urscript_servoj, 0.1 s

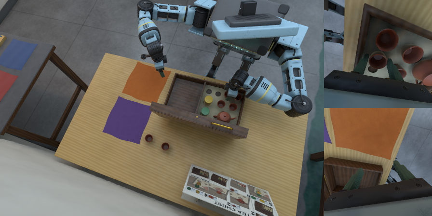R joints 150 68 -104 116 -72 94 102, 438 -331 136, -5 7 -100, -82 -58 0, 87. L joints 115 34 -81 131 85 -93 22, 374 91 43, 4 -9 -100, 96 28 1, 52. Torso joints 314. Base. Camera 962 108 1222, -25 -27 -93, -49 86 -11
servoj([2.6111, 1.1866, -1.8186, 2.0164, -1.2526, 1.6409, 1.7832]) # right
rq_move(54) # right
servoj([2.0072, 0.5985, -1.4162, 2.2868, 1.4836, -1.6208, 0.3809]) # left
rq_move(135) # left
set_torso([0.314])
set_base([0.000, 0.000, 0.0000])

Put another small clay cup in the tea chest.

servoj([2.0168, 0.5985, -1.4062, 2.2862, 1.4995, -1.6274, 0.3813]) # left
rq_move(114) # left
